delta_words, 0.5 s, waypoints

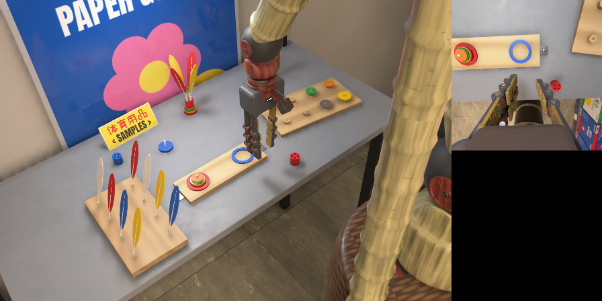R 32 780 817, -1 100 0, 80 1 60, 37. Base. Camera 873, -5 70 72, 100 7 0

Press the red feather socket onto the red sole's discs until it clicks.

R right 74 down 28 away 21 tipaway 0 B500500500
